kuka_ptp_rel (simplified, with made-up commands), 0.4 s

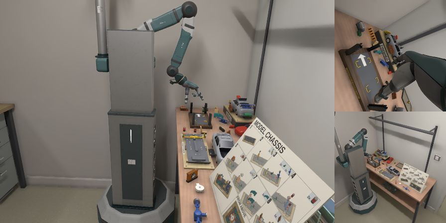R joints 89 55 143 -67 -27, 63 -370 147, -27 -24 -93, 38 -92 12, 71, tips 15 -12 123, 15 105 124, 6 44 74. Torso joints 835. Base. Camera -1356 -274 539, 95 5 -32, 6 -100 3

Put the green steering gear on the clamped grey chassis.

PTP_REL {A1 -4.99, A2 -2.22, A3 -6.82, A4 11.74, A5 23.88}
GRIP(37.2)
SET_thumb({thumb_x 0.2, thumb_y 16.4, thumb_z 0.8})
SET_index({index_x 0.0, index_y -19.1, index_z 1.0})
